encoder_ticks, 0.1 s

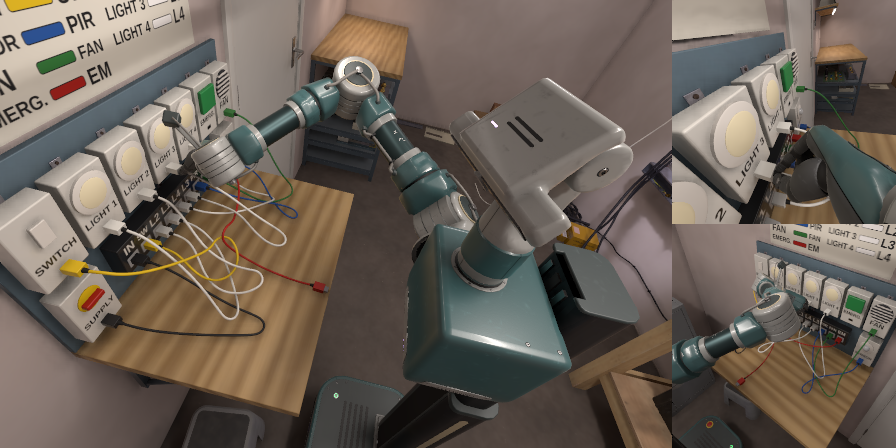R joints 121 39 -124 103 -123 89 -11, 648 -236 251, 70 0 -71, -1 -100 0, 0, tips 15 38 124, 17 54 126, 6 43 70, -10 41 62, -21 40 56. Torso joints 695. Base. Camera 253 312 738, 3 -71 -71, -97 -19 15
3424,2488,639,3218,652,3064,1925,0,15,38,124,17,54,126,6,43,70,-10,41,62,-21,40,56,695,0,0,2048

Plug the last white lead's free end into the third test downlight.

3415,2472,643,3192,653,3056,1919,0,16,46,122,18,46,123,6,43,70,-10,41,62,-21,40,56,695,0,0,2047
